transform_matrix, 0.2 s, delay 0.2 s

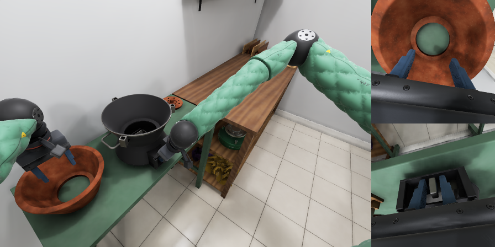R 782 59 36, 43 5 -90, -11 99 0, 26. L 912 372 128, 0 0 -100, -12 99 0, 68. Base. Camera 443 329 595, 50 -57 -66, -72 -69 6
right matrix: -0.894 -0.114 0.433 0.782 -0.103 0.993 0.049 0.059 -0.435 -0.001 -0.900 0.036; gripper: 0.026
left matrix: -0.993 -0.116 0.000 0.912 -0.116 0.993 -0.004 0.372 0.000 -0.004 -1.000 0.128; gripper: 0.068
base: 0.000 0.000 0.000

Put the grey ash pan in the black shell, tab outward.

right matrix: -0.797 -0.114 0.593 0.781 -0.094 0.993 0.065 0.058 -0.596 -0.004 -0.803 0.037
left matrix: -0.993 -0.116 0.000 0.912 -0.116 0.993 -0.003 0.372 0.001 -0.003 -1.000 0.128
